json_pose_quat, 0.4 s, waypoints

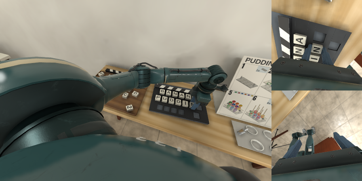R 307 -300 246, 0 1 -100, 0 -100 -1, 110. L 545 70 32, 0 2 -100, -87 -49 -1, 33. Base. Head 45 47. Camera 86 56 508, 48 48 -73, 70 -71 0
{"right": {"position": [0.307, -0.300, 0.246], "rotation": [0.003, -1.000, 0.000, -0.001], "gripper": 0.110}, "left": {"position": [0.545, 0.070, 0.032], "rotation": [0.009, -0.864, 0.503, 0.004], "gripper": 0.033}, "base": [0.000, 0.000, 0.000], "head": [0.782, 0.826]}

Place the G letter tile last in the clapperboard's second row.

{"right": {"position": [0.306, -0.301, 0.246], "rotation": [0.001, -1.000, 0.001, 0.000]}, "left": {"position": [0.545, 0.070, 0.034], "gripper": 0.048}}
